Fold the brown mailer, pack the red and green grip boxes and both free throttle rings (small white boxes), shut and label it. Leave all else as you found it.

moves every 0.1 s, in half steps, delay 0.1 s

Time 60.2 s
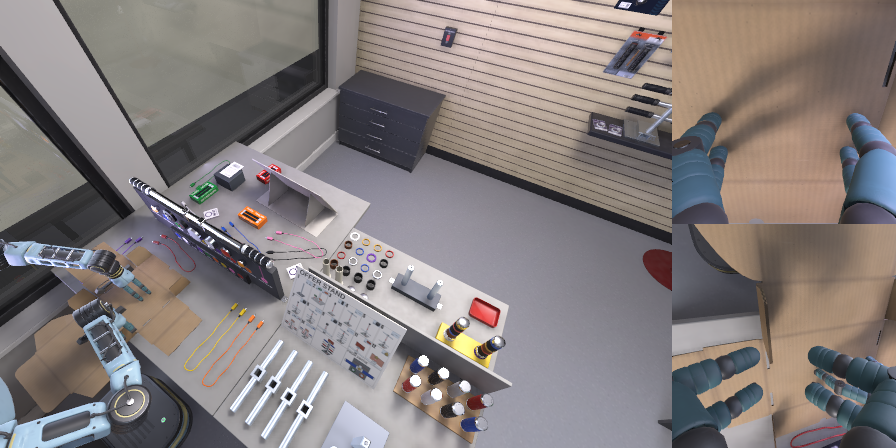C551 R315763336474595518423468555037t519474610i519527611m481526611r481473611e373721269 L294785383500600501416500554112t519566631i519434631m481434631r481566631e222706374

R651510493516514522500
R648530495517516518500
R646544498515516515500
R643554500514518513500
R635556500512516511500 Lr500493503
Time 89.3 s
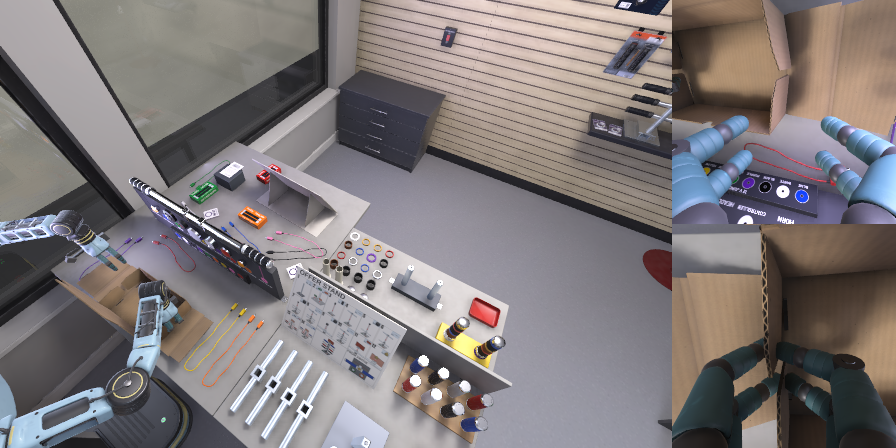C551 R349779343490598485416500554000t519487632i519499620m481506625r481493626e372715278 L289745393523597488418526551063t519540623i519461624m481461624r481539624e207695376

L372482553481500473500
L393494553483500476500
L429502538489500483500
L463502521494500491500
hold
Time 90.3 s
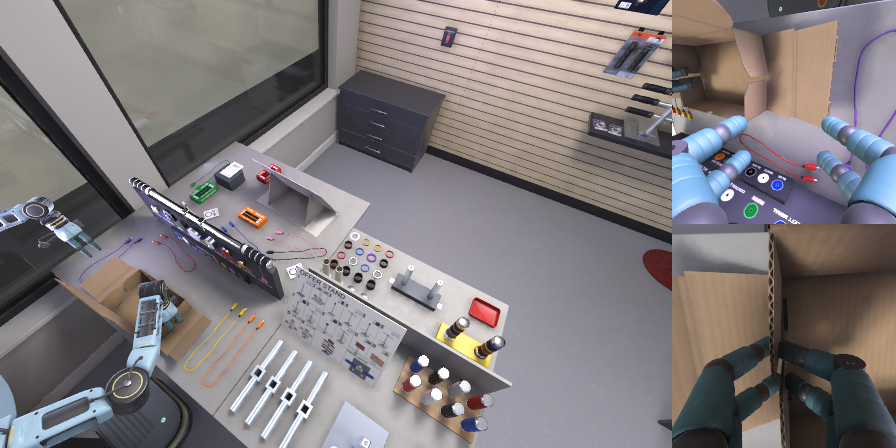C551 R349779343490598485416500554000t519488631i519500621m481506625r481493626e372715278 L266743403539589476424545547064t519540624i519460624m481460623r481540624e185694368

L503500497
hold
L503500497
L503500497
hold
hold
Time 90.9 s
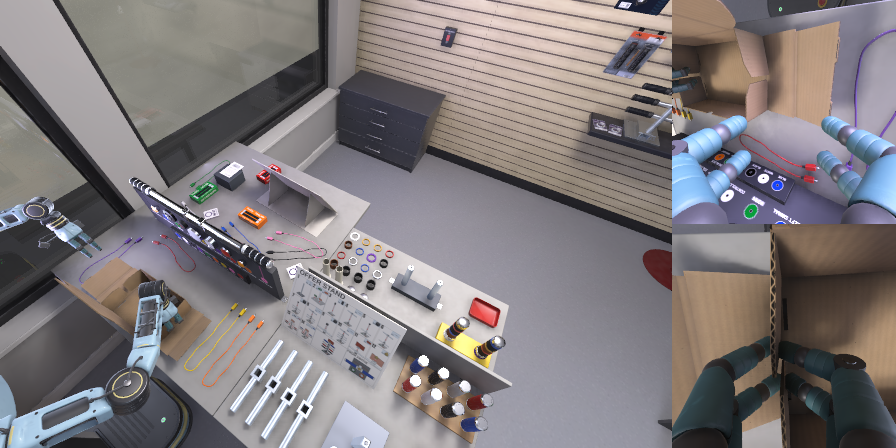C551 R349779343490598485416500554000t519488631i519500621m481506626r481493626e372715278 L267743402539589476424545547064t519540624i519460624m481460623r481540624e185694368

hold
L492526498498494498500t500487488i500514487m500513487r500487487
L484552497497486493500t500493497i500506500m500506500r500494500
L474576497496480491500t500490498i500516496m500515496r500484496
L470586498494476489500t500496494i500504494m500504494r500496494
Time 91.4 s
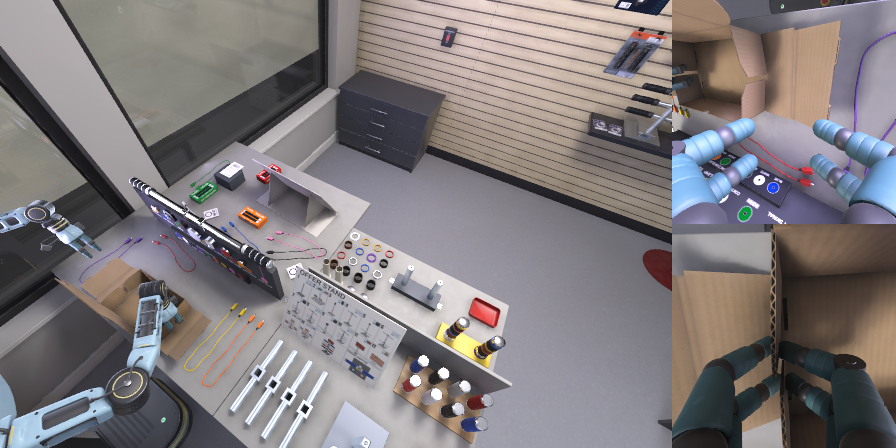C551 R349779343490598485416500554000t520488631i519501622m481507626r481493626e372715278 L265748402541588477423547543048t519532618i519468619m481468619r481532619e184695367

L470592498494476489500t500497494i500500494m500502494r500499494
L472594496494476489500t500499494i500498494m500499494r500501494
L478592495496480491500t500499497i500501496m500501496r500499496
L485590495497486493500t500496498i500507497m500506497r500494497
L493588496t500489495i500517492m500517492r500483492
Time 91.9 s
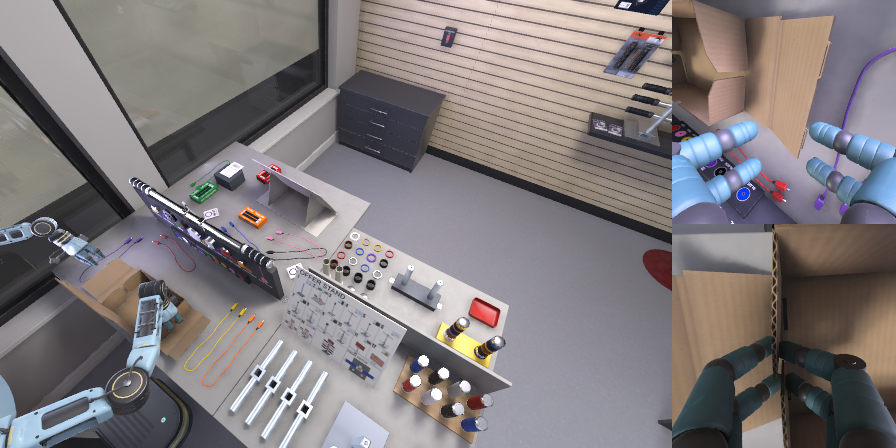C551 R349779343490598485416500554000t520488631i519501622m481507626r481493626e372715278 L260766402551584481421555529039t519527612i519472612m481473612r481527612e178699363

L501586494500496498500t500497498i500504498m500504498r500496498e517522506
L515574487t500503500i500496500m500496500r500504500
L529560478502502500500t500506502
L548536467502504500500
L559512462502506500500m500497501
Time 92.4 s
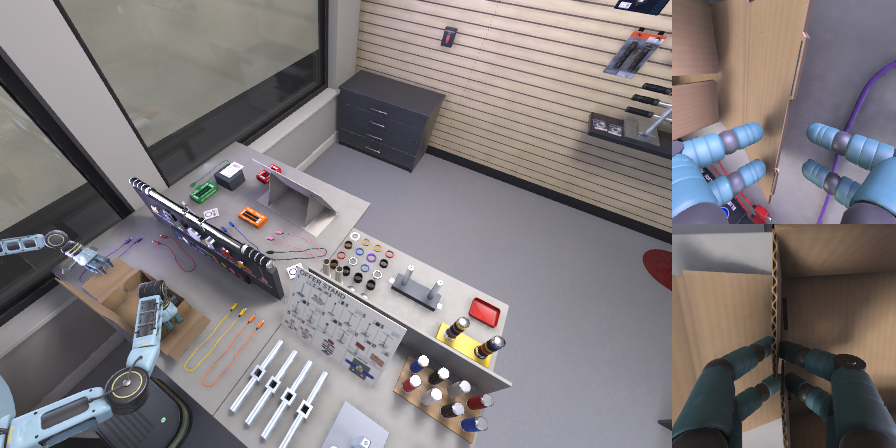C551 R349779343490598485416500554000t520488631i519501622m481507626r481493626e372715278 L262782400553583481422556527034t519525610i519475610m481476610r481525610e181704364

L557478461500510500500
L548448467500514500500
L544428468502514500500
L546422467502512502500
L558426459503510505500
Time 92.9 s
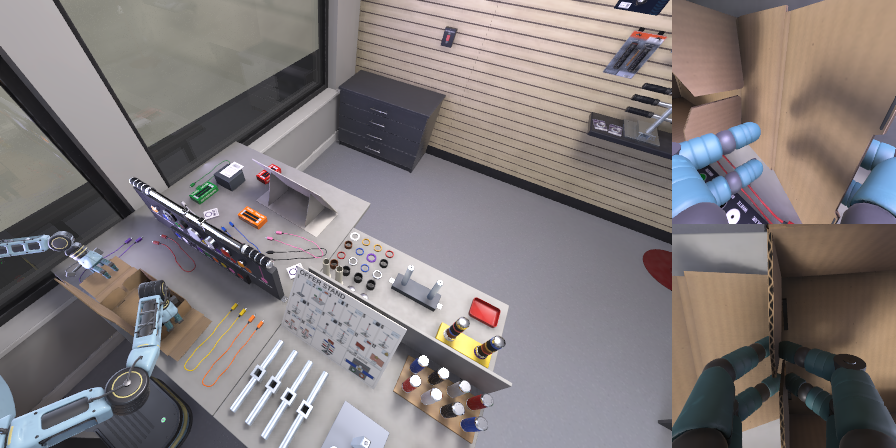C551 R349779343490598485416500554000t520488631i519501622m481507626r481493626e372715278 L272775393551583478424555534036t519526611i519474611m481474611r481526610e184704365

L572432452502510509500
L585440445504510511500e553488530
L593446438507512516500
L595454436510512519500
L593462436512512521500
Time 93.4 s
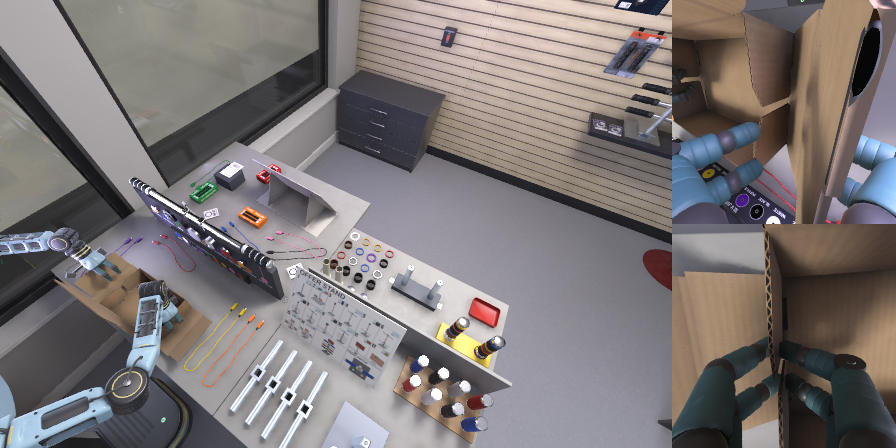C551 R349779343490598485416500554000t520489631i519501622m481506626r481493626e372715278 L287762383543587477423549541036t519527611i519474611m481474611r481526611e191702370

L586472443512510519500
L572478450511508517500
L541468470508506512500
L510452490
L488434510503502505500e495466505
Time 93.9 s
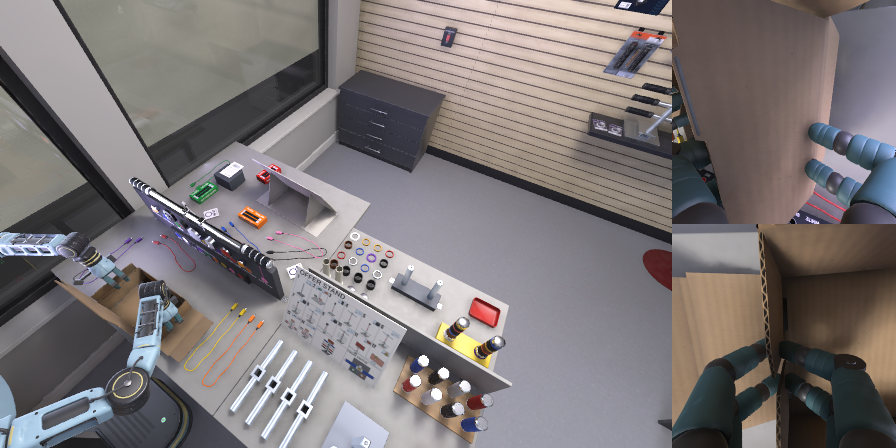C551 R349779343490598485416500554000t519489631i519501622m481506625r481493626e372715278 L301756374531593481420536549036t519526611i519474611m481474611r481527611e208700375

L473428523
R498506498500500500500 L469432532
L472446535
L480466526
hold
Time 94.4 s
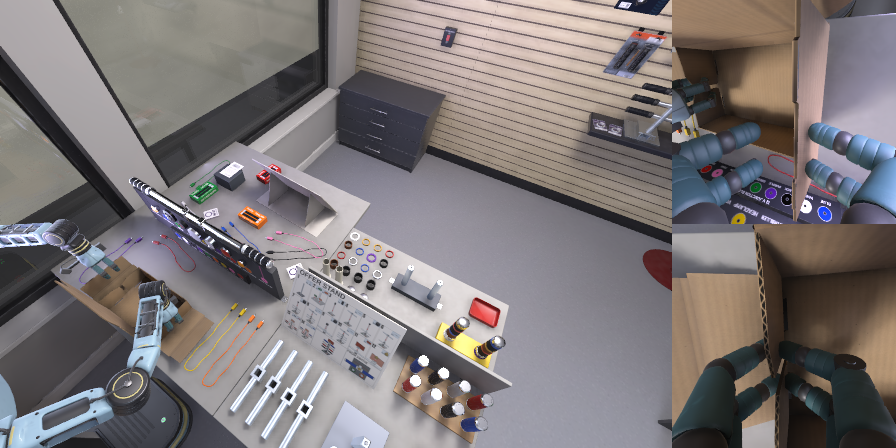C551 R349779343490598485416500554000t519489631i519501622m481506625r481493626e372715277 L296744379529594482420534550036t519526611i519474611m481474611r481527611e205694375

hold
hold
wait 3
L476500517498500498500t500512510i500487512m500487512r500515513
L449500536497500495500t500513513i500486513m500486513r500517515
L422500559495500493500r500518514
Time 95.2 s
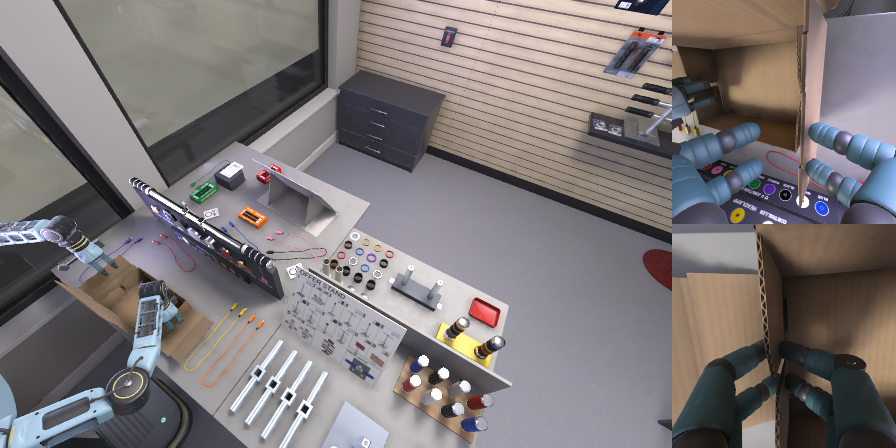C551 R349779343490598485416500554000t519489631i519501622m481506625r481493626e372715278 L295743381529594482420534550041t519529613i519472613m481472613r481529613e204694375

L405498572494500491500t500505504r500508506
L398500576494500491500r500499500
L395500578494500489500e438494475
L405500570494500491500
L420500559495498493500r500498498
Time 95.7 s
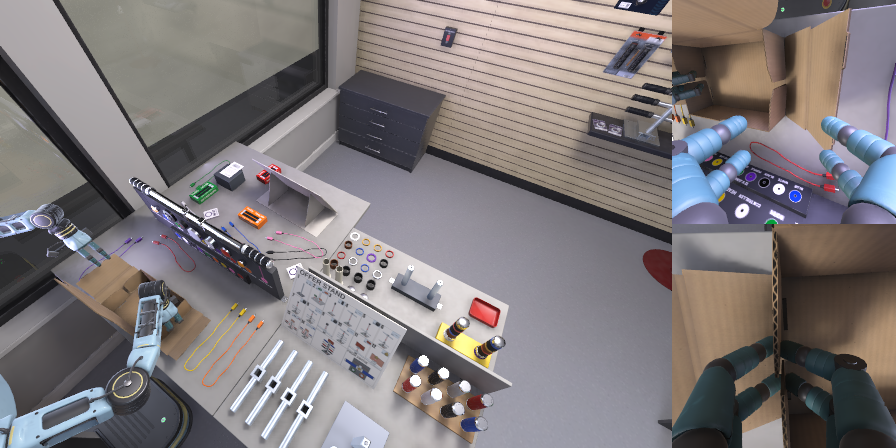C551 R349779343491598485416500554000t520489631i519502623m481507626r481493626e372715278 L277743395535591478423541548064t519540623i519460624m481460624r481542625e190694371

L447500538r500499499
hold
L491498506500500500500
hold
hold
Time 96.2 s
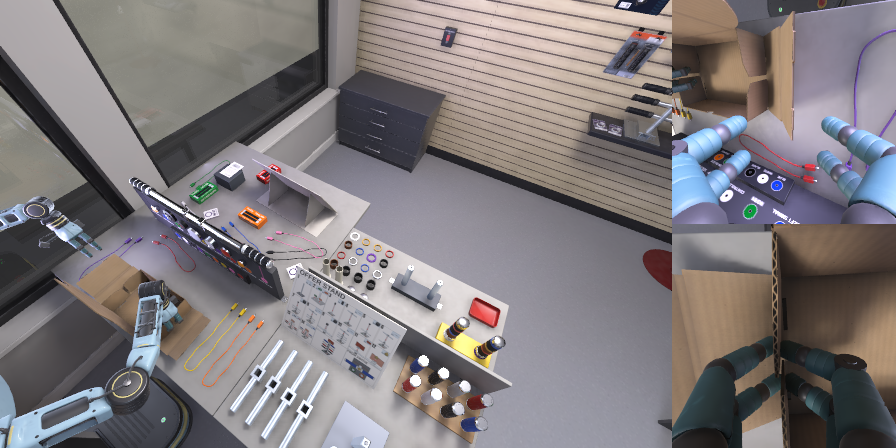C551 R349779343491598485416500554000t520489631i519502623m481507626r481493626e372715278 L266743403539589476424545546064t519540623i519460624m481460624r481540624e185693368

hold
L474522509495498493500
L445546519493498486500
L429572526490496481500
L431588524490496481500
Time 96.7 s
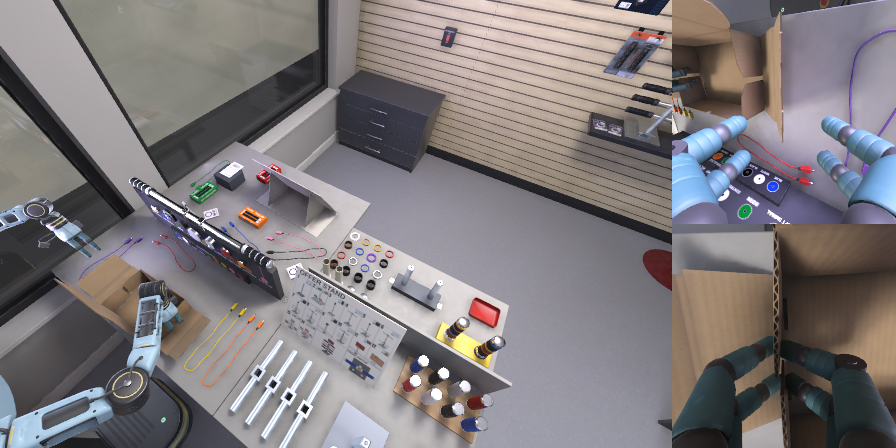C551 R349779343491598485416500554000t520489631i519502623m481507626r481493626e372715278 L262747405543587474426550545064t519540623i519460624m481460624r481540624e183694367

L454598515491496484500
L481600504494498489500
L508588491
L531570480
L549538470
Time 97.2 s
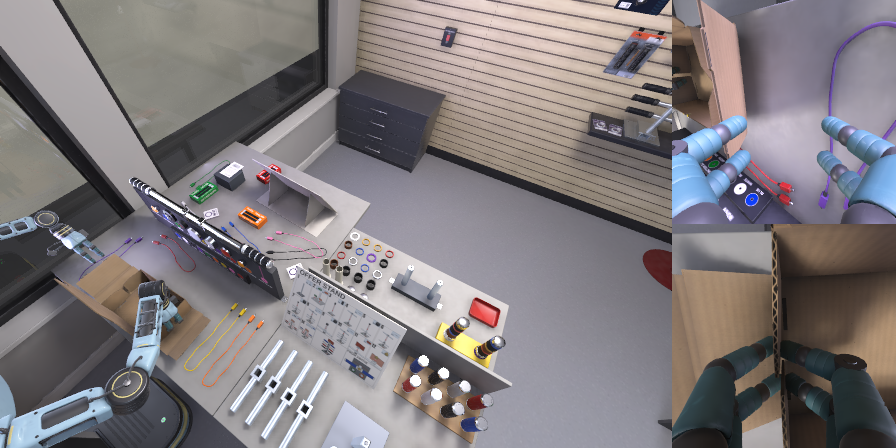C551 R349779343491598485416500554000t520489631i519502623m481507626r481493626e372715278 L256765407551581470430559541064t519540623i519460624m481460624r481540624e182700365

L561504462e518500512
L566468459
L568442459
L576438453502500502500
L587446447
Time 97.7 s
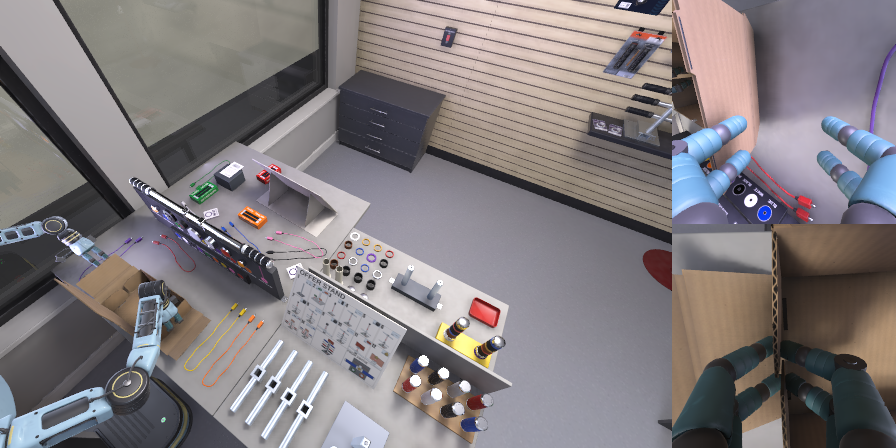C551 R349779343491598485416500554000t520489631i519502623m481507626r481493626e372715278 L268763400551581471430559541064t519540623i519460624m481460624r481540624e184700366

L598460441503500505500
L603474438
L603490438503500505500
L599506439e564510524
L587522447503500505500e567508522
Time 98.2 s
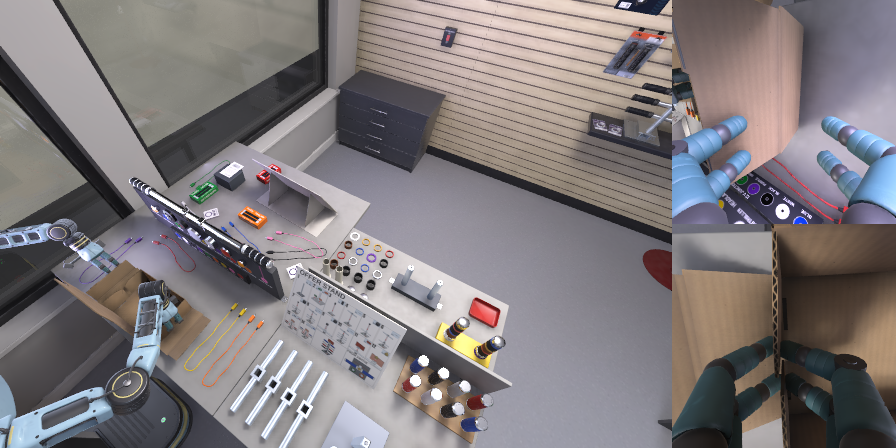C551 R349779343491598485416500554000t520489631i519502623m481507626r481493626e372715278 L287757388548583472428555542064t519540623i519460624m481460624r481540624e191700370

L575534455505500507500e564512518
L559542463512500519500
L548548467518500530500
L536550475527500547500m500499500
L527552481535500558500
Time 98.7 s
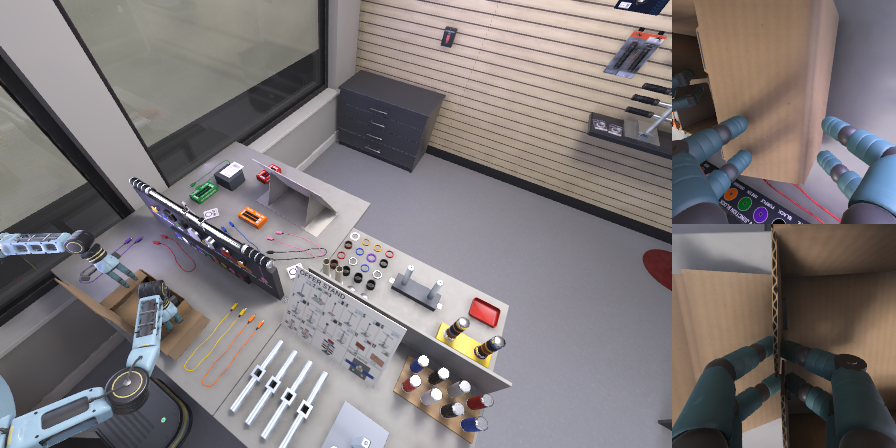C551 R349779344491598485416500554000t520489631i519502623m481507626r481493626e372715278 L300765381538590477422544545064t519540623i519460624m481461623r481540624e205702374

L519554490538500563500
L511550494537500559500m500499500
L507536497528500543500r500499500
Lt500499500
Lr500498500
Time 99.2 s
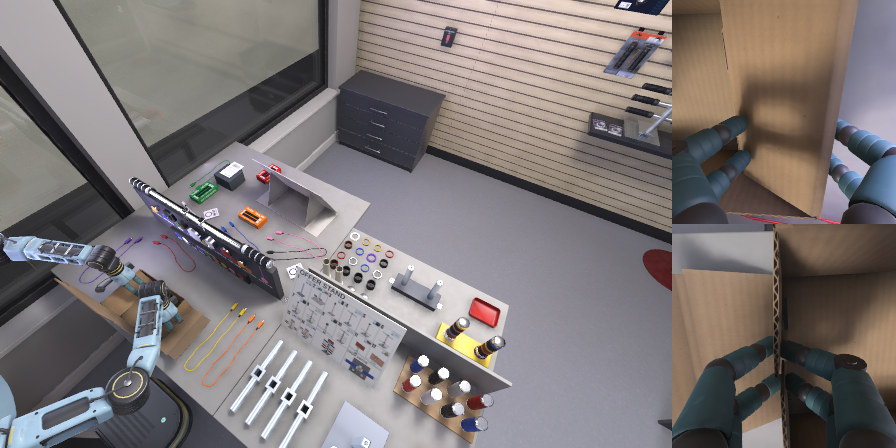C551 R349779343491598485416500554000t520489631i519502623m481507626r481493626e372715278 L303775379503600498414503550065t519541623i519460624m481460623r481542624e226701375

Lt500498501
Lr500497500
Lt500497501
L498506500t500489498i500514498m500514498r500484498
L498514500t500479495i500529492m500529492r500470492e506500499
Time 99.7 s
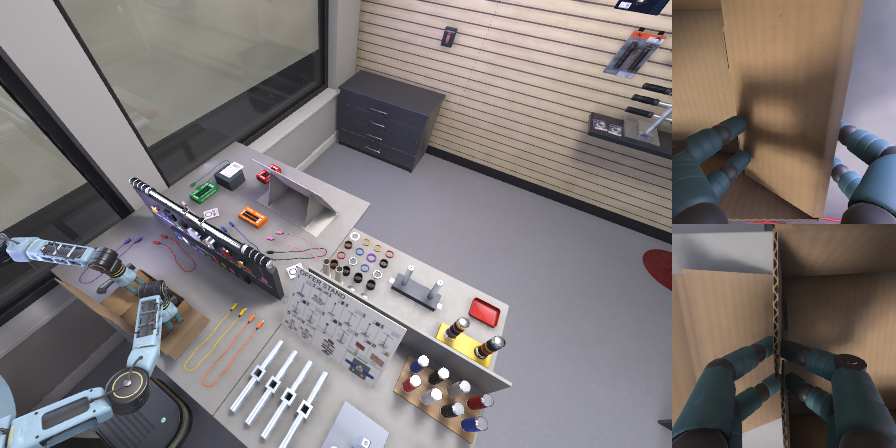C551 R349779343491598485416500554000t520489631i519502623m481507626r481493626e372715278 L303775379500600500414500550064t519541624i519460624m481460623r481541624e229701375

L496522499t500473491i500538485m500538485r500461485
L496526499i500528488m500527488r500468487
L494526499t500488491i500514489m500514489r500478485
L494526501t500489480i500509481m500509481r500482474
L492528500t500489482m500509482r500483475
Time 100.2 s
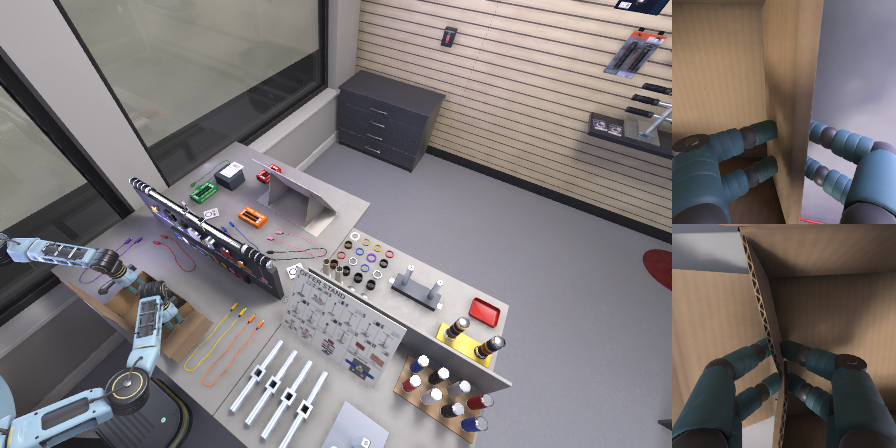C551 R349779343491598485416500554000t519489631i519502623m481506626r481493626e372715277 L302778380500600501413500550014t519519616i519488614m481488614r481518616e229701375

L491524502t500491487i500509486m500509486r500484480
L489518502t500493493i500508492m500508492r500486487
L489516504i500508495m500508495r500487490
L487516503
L485516505r500488490
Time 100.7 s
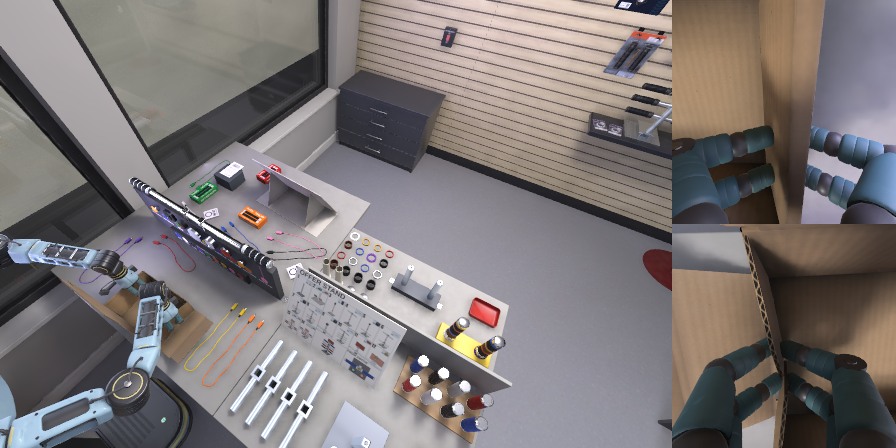C551 R349779343491598485416500554000t519489631i519503623m481507626r481493626e372715277 L301780380501600500414501550014t519517607i519486605m481486604r481516607e228702375

L484518507i500508496
L482518506i500509494m500509494
L480518508
L479520510
L479520510
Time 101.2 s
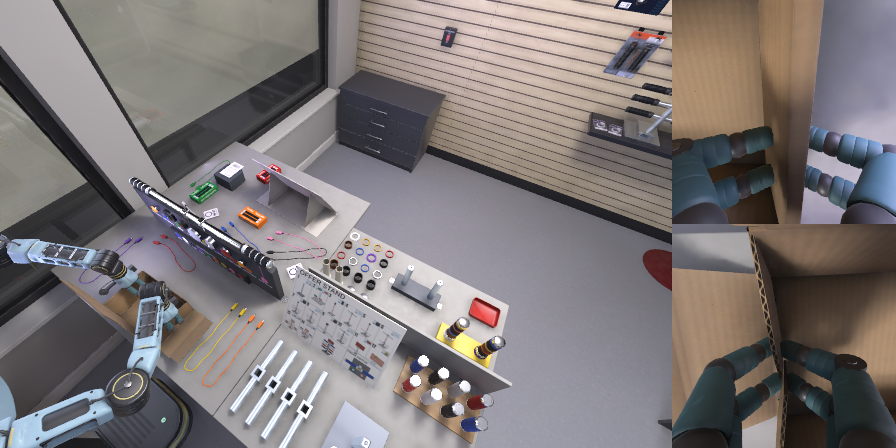C551 R349779343490598485416500554000t519489631i519503623m481507626r481493626e372715278 L301781381501600500414501550014t519516607i519486604m481486604r481515606e227702375

L479520510
L479522510t500495495
hold
L482522508
Lr500489492
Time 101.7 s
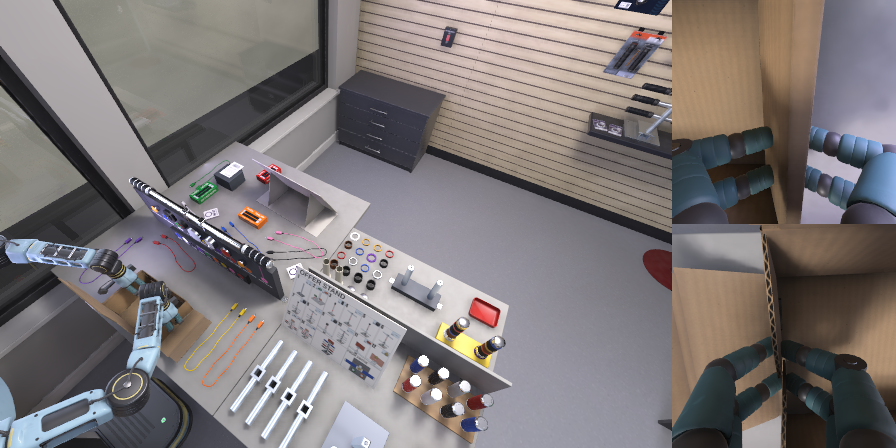C551 R349779343490598486416500554000t519489631i519503623m481507626r481493626e372715278 L299781381501600500414501550014t519516607i519486603m481486603r481515605e226702375

L484522507
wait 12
L487518505
L487514505
L487508505
L489504504
L489500502
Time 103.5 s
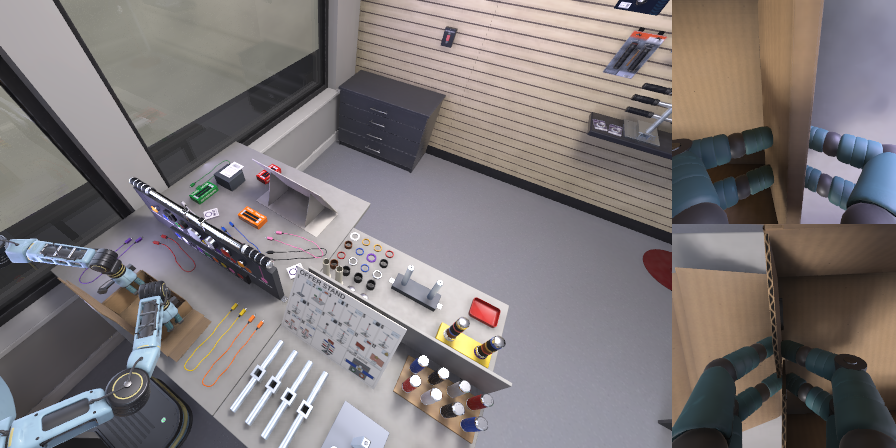C551 R349779343490598485416500554000t519489631i519503623m481507626r481493626e372715278 L299781382500600500414500550014t519516607i519486603m481486603r481515606e226702375

L491496502
hold
L494496501i500510494
Lr500488491
hold
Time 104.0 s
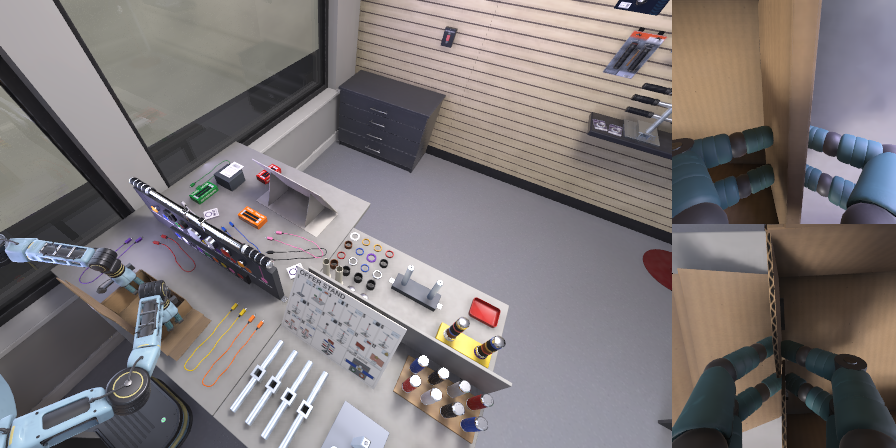C551 R349779343490598485416500554000t519489631i519503623m481507626r481493626e372715278 L298780382500600500413500550014t519516607i519486604m481486604r481516606e225702375

hold
Lt500496496i500507495m500507495r500491493
Lt500499499i500503499m500503499r500497498
Lt500501500i500499500m500499500r500501500
Lt500503500i500497500m500497500r500503500
Lt500504500i500496500m500496500r500503500
hold
Lr500502500
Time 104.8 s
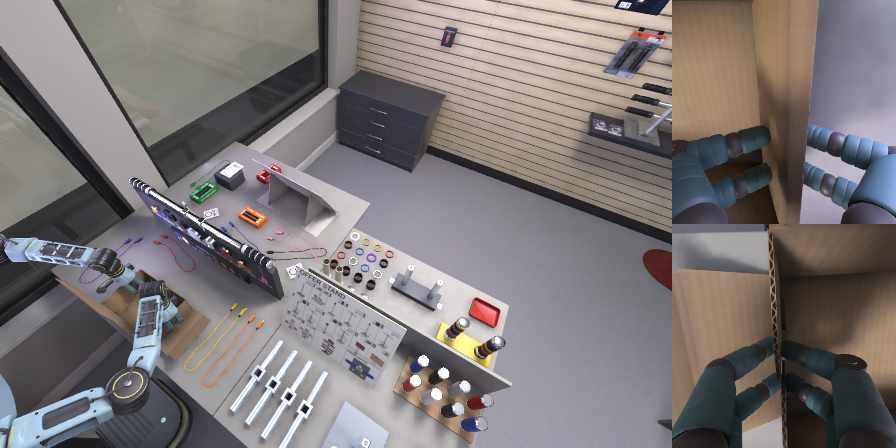C551 R349779343490598485416500554000t519489631i519503623m481507626r481493626e372715278 L298780382500600500414500550022t519520607i519482605m481482605r481519607e225702375

hold
L500502500
L500508500502500502500
L500514498505500507500
L500518498506500509500
L500520498506500509500
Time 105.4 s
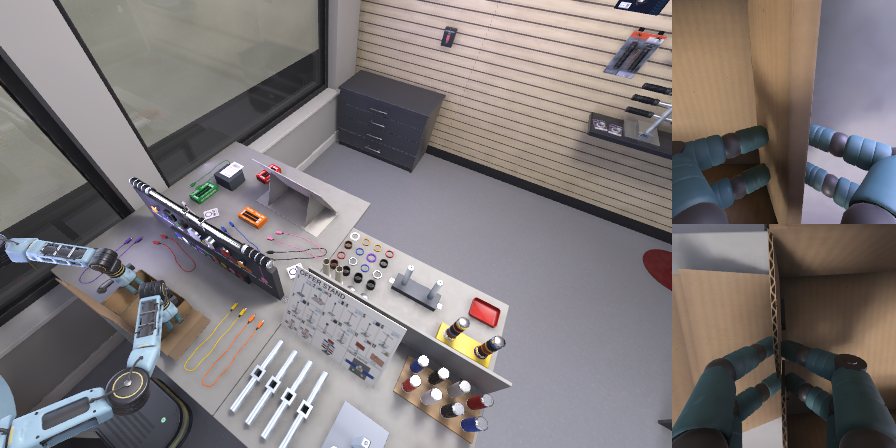C551 R349779343490598485416500554000t519489631i519502623m481507626r481493626e372715278 L298781382499600501414498550024t519521607i519481605m481481604r481520607e226702375

L500514498505500507500
hold
hold
hold
L496502499t500497502i500496505m500496505r500497503
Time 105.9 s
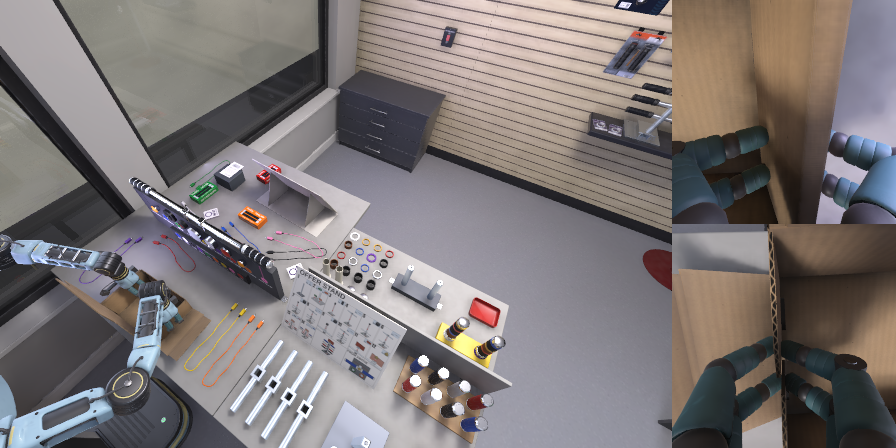C551 R349779343490598485416500554000t519489631i519502623m481507626r481493626e372715278 L298783382494600504414493550024t519521607i519481605m481481604r481520607e229703374

L496504501
Lt500496502r500497502
L496502501t500495500r500495500
L496500501497500495500t500495500r500495500
L498500500494500491500t500498498i500504498m500504498r500497498
